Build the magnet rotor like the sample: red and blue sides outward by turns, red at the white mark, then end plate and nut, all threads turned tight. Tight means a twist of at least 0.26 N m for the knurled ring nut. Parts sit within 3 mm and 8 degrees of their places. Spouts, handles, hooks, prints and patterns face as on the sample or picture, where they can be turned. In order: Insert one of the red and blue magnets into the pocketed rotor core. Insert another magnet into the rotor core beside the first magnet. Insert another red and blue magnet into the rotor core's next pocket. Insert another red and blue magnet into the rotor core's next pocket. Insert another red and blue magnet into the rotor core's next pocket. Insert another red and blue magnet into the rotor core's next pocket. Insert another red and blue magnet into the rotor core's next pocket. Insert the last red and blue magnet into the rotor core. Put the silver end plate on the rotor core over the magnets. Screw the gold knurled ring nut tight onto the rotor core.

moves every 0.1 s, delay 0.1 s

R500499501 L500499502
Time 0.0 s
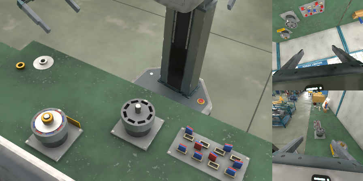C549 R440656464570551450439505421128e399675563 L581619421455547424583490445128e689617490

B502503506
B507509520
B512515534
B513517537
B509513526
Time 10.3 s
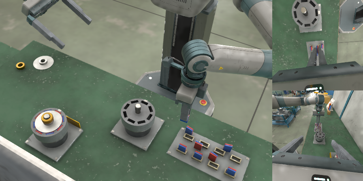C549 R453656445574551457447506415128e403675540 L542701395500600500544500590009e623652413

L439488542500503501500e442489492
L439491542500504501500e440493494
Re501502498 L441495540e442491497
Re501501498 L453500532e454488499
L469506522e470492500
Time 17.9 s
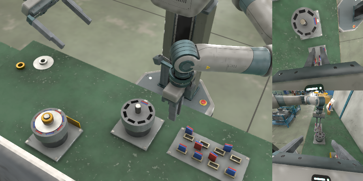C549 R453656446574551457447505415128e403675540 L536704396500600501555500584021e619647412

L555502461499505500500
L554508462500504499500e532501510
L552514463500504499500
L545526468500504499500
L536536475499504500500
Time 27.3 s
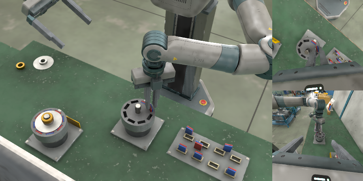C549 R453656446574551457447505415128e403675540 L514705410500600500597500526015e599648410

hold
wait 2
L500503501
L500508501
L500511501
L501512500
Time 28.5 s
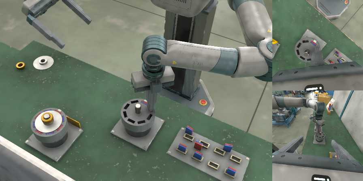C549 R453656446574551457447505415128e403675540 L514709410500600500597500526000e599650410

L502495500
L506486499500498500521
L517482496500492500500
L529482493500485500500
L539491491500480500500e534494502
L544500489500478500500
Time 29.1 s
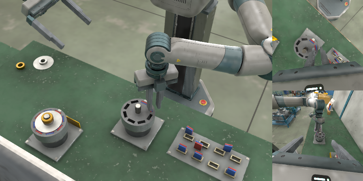C549 R453656446574551457447506415128e403675540 L518705408500600500595500532021e603648410

L545508488500478500500
L544512488500478500500
L544516488500478500500
L543517489500478499500
L541520489500478499500
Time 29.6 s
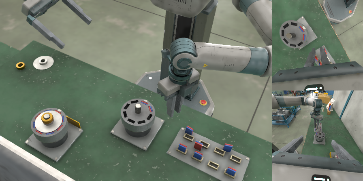C549 R453656446574551457447505415128e403675540 L535708403500600500580500559021e620649413

L537522491500480500500
L528523493500485500500
L518521496500491500500
L509515499
hold
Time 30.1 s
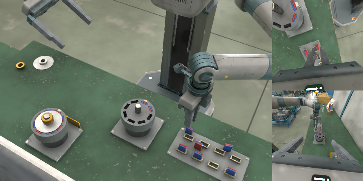C549 R453656446574551457447505415128e403675540 L549717399500600500563500577021e632653416

hold
hold
L500499501
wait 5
L499499502
hold
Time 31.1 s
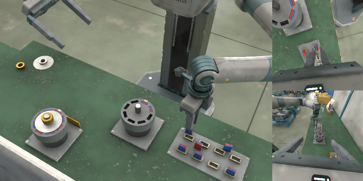C549 R453656446574551457447505415128e403675540 L550719399500600500562500578021e633654416

hold
L500499501
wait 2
L501507501
L501515500
L501521500500501500500e498507500
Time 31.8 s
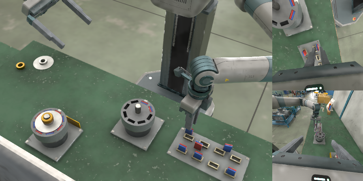C549 R453656446574551457447505415128e403675540 L549720399500600500562500578021e633655416

L500520500
L500514501
hold
L500502501
L500500501500500500479
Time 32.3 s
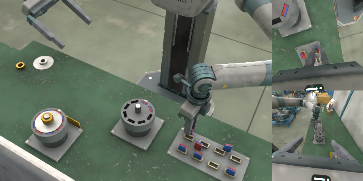C549 R453656445574551457447505415128e403675540 L549727399500600500563500577021e633657417

hold
hold
hold
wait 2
L500487501
L500476501500501500500
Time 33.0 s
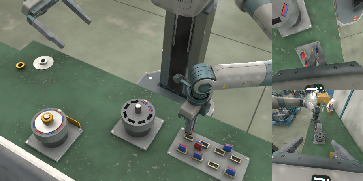C549 R453656446574551457447505415128e403675540 L549727399500600500563500577008e633657417

L496467501499507500500
L492466502500514500500
L487470502500521500500
L484475502500524500500
L482479501500525500500
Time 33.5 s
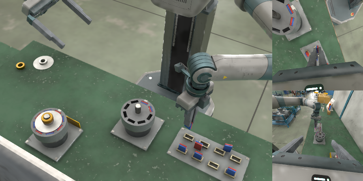C549 R453656446574551457447505415128e403675540 L547715399500600500574500567008e631653416

L481481501500525500500
L480483502500525500500
L479484502500524500500e478491494
L479485502499524500500
L479486502499524500500
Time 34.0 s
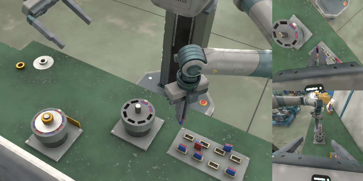C549 R453656445574551457447505415128e403675540 L539709399500600500593500538008e623650413

L478486502500525500500
L478487502500525500500
L477487502500525500500
L477488502500525501500
L477488502500525501500
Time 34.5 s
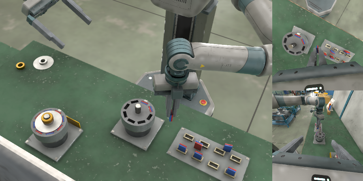C549 R453656446574551457447505415128e403675540 L530704400500600500600500504008e614647411

L477489502500525501500
L477489502499525500500
L477490502499525500500
L476491502499524500500
L476493502500523500500e473494499
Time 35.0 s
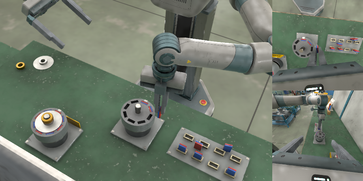C549 R453656446574551457447505415128e403675540 L520700400500600500595500469008e605645410

L479499502500518500500
L483504502500512500500
L490507502
L495505501500503501500
L499503501
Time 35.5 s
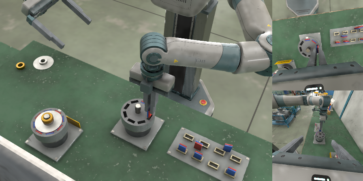C549 R453656446574551457447505415128e403675541 L513700401500600500587500451008e597644410

hold
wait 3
L501500501
L502502501
L502505500
L502506500
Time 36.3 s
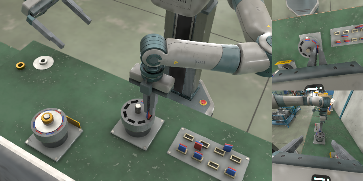C549 R453656446574551457447505415128e403675541 L513701401500600500587500450008e597645410

L501507501
L501506501
L500507501
L501507501
L501508501
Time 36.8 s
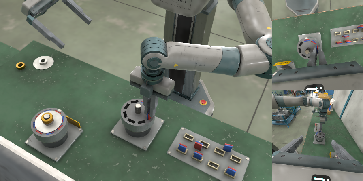C549 R453656446574551457447505415128e403675541 L513704401500600500587500450008e598647410

L501508501
L501508501
L501508501
L501507501
L501506501
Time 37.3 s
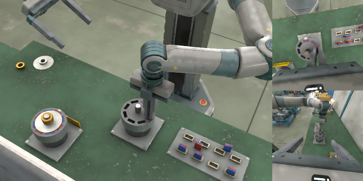C549 R453656446574551457447505415128e403675541 L513707401499600500587501450008e598649410

hold
hold
hold
hold
L501499501500500499510
L501499501500500499506
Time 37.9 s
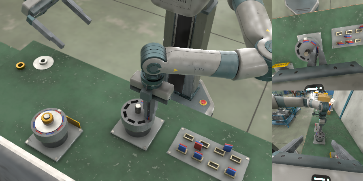C549 R453656446574551457447505415128e403675541 L513709401499600500587500450008e598650410

hold
L500499500
L500498501
L500494501
L501490501
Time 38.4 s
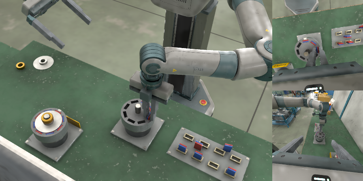C549 R453656446574551457447505415128e403675540 L513709401500600500587500450014e597649410

L501488501
L501489501
hold
hold
hold
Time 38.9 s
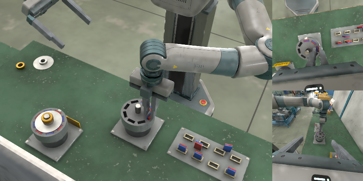C549 R453656446574551457447505415128e403675541 L513705401500600500587500450014e597648410

L500499500500500500485
hold
L501499501
hold
L501500501
L501504501
L501508501
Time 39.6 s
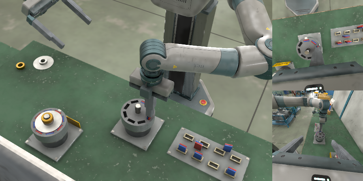C549 R453656446574551457447505415128e403675541 L513705401500600500587500450000e597648410

L501511501
L501512501
L501511501
L501508501
hold
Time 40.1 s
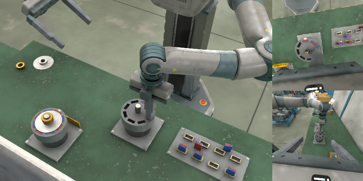C549 R453656446574551457447505415128e403675541 L513709401500600500587500450000e597650410

hold
L501504501500500500500
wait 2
L503494500500498500500
L505485498500496500521
L512480494500490500500
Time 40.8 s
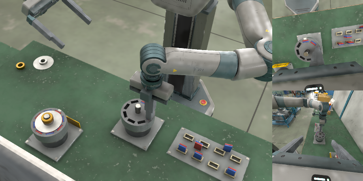C549 R453656446574551457447505415128e403675540 L513709401500600500587500451000e597650410

L517481491500483500500e512489500
L522488488500478500500
L523494487500476500500
L523499486500475500500
L523501486500476500500
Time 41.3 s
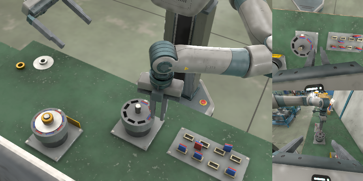C549 R453656446574551457447505415128e403675541 L520704396500600500597500474021e603647410

L523503486500475500500
L523504487500475500500
L523504487500475500500
L523505487499476500500
L522505486499476500500
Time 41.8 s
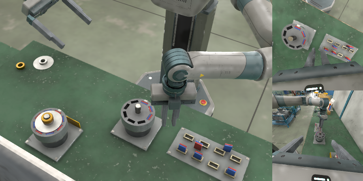C549 R453656446574551457447505415128e403675541 L529705390500600500600500508021e611648411

L522505487500475500500
L522505487500475500500e513501502
L523506487500475500500e513499502
L522507487500475499500e513502503
L522507487500475500500e511503502
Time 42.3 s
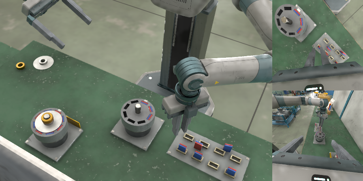C549 R453656446574551457447505415128e403675540 L538708385500600500591500542021e618649412

L522507487500476500500
L522508488500476500500
L522507487500476500500
L521508488500475500500
L522510488499475500500
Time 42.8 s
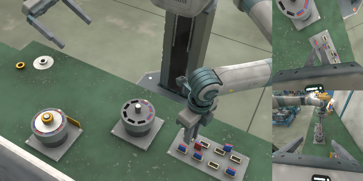C549 R453656445574551457447505415128e403675540 L546711379500600500572500570021e624650413

L521513488499477499500
L517516490499482499500
L513517493500489500500
L507514496500494500500
hold
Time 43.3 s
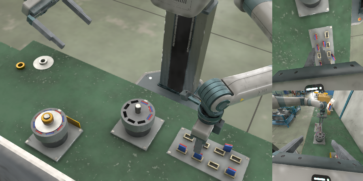C549 R453656445574551457447505415128e403675540 L553717374500600500551500586021e628653415

hold
hold
L500499502
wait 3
L501507501500502500500
L501515501500503500500
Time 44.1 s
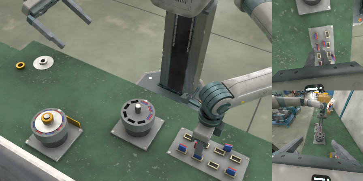C549 R453656445574551457447505415128e403675540 L554719374500600500550500587021e629654415

L501521501
L500521501
L500515501
hold
hold
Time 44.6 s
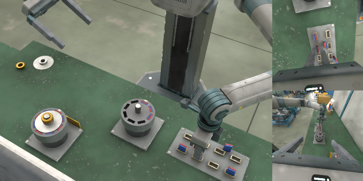C549 R453656445574551457447505415128e403675540 L554726374500600500552500585021e629657415

L500499501500500500479
hold
hold
hold
hold
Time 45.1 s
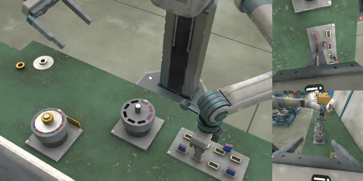C549 R453656445574551457447505415128e403675540 L554727374500600500552500585009e629657415

hold
L500487502
L499475502500499500500e498489499
L491460505500494500500e493481497
L482453510500487500500
L470454515500482500500
L461460518500478500500
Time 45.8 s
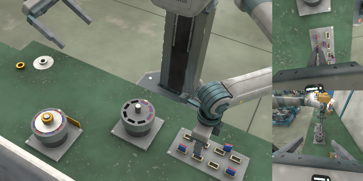C549 R453656445574551457447505415128e403675540 L552717375500600500548500588009e628653415

L455468520500476500500
L451473522500475500500
L450477524500475500500
L448480525500475500500
L448483525500475500500e452492495
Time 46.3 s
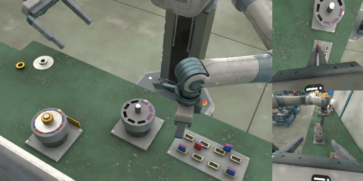C549 R453656445574551457447506415128e403675540 L535704382500600500517500599009e614648411

L447485524500475500500e451491497
L447487524500476501500e450492498
L449491524500478501500e451495500
L459498519500483501500e461499501
L472505514
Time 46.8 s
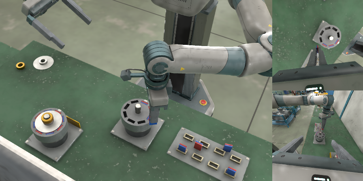C549 R453656446574551457447505415128e403675541 L513699392500600500483500599009e596644410

L486507508500495500500
L495506504
hold
hold
L500500501
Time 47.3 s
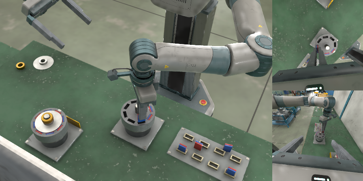C549 R453656446574551457447505415128e403675540 L506701395500600500474500597009e589645411

hold
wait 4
L502499501
hold
hold
hold
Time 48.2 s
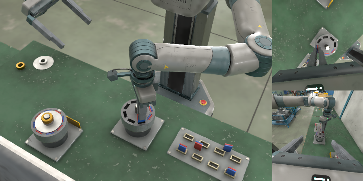C549 R453656446574551457447505415128e403675540 L506701395500600500474500597009e589645411

hold
L501500501
L501502502
L501504502
L501506501
L501506501
L501507501
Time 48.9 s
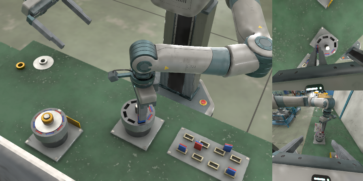C549 R453656446574551457447505415128e403675540 L506702396500600500474500597009e589646410

L501507501
L501507501
L501507501
L501507501
L501508501
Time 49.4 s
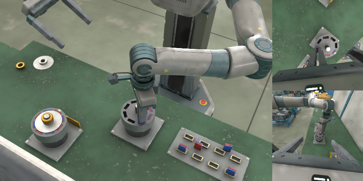C549 R453656446574551457447505415128e403675540 L506705396500600500474500597009e590648410

L501508501
L501508501
hold
hold
hold
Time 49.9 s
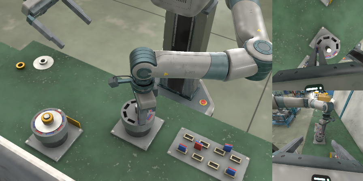C549 R453656446574551457447505415128e403675540 L506708396500600500474500597009e590649411

hold
L501500501500500500510
L501500501500500500506
hold
hold
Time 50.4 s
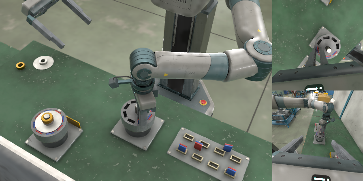C549 R453656446574551457447505415128e403675540 L506709396500600500474500597015e590650410

L501498501
L501494501
L501489501
L501487501
L501488501
hold
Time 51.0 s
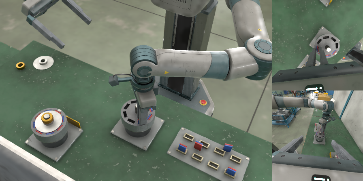C549 R453656446574551457447505415128e403675540 L506706396500600500474500597015e590649410

hold
hold
L500499501500500500485
hold
hold
L501499501
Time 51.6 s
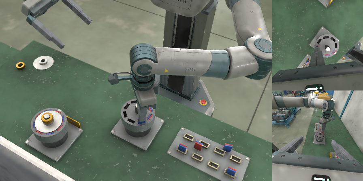C549 R453656446574551457447505415128e403675540 L506705396500600500474500597000e590648410

L501500501
L501504501
L501508501
L501511501
L501512501
L501511501
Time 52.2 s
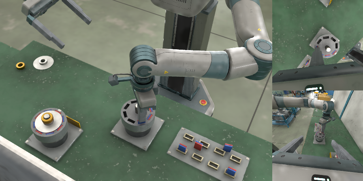C549 R453656446574551457447505415128e403675540 L506707396500600500474500597000e590649410

L501509501
L501506501
hold
hold
hold
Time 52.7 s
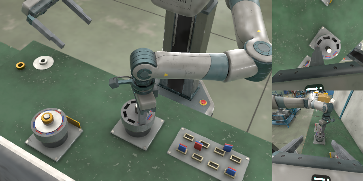C549 R453656446574551457447505415128e403675540 L506709396500600500474500597000e590650411

L503494500
L508485499500502500521
L521481496500508500500
L535481493500515500500e530490499
L545490491500520500500e540495500
L550498490500523500500e543498501
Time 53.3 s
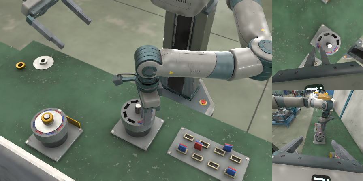C549 R453656446574551457447506415128e403675540 L511705394500600500481500598021e594648410

L551505490500524500500
L550509490500524500500
L550511490500523500500
L549512490500523500500
L549513490500523500500
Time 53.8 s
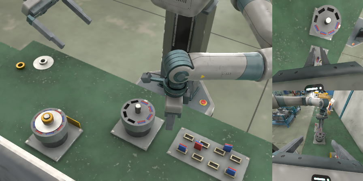C549 R453656446574551457447505415128e403675540 L531707390500600500513500599021e613649411

L549514490500524500500
L548517490500523500500
L545519490500521500500
L534521493500516499500
L522520496e514504505
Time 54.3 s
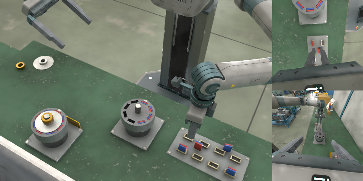C549 R453656446574551457447505415128e403675540 L548712386499600500541500591021e630652415

L511515499e505504502
Le502502501
hold
hold
hold
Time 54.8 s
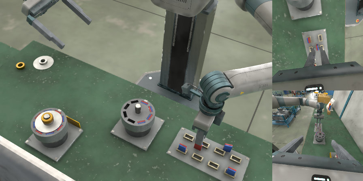C549 R453656445574551457447506415128e403675540 L556719384500600500551500586021e634653417

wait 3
L499498501
hold
hold
L499499501
hold
hold
L500507501499501501500
L501515501
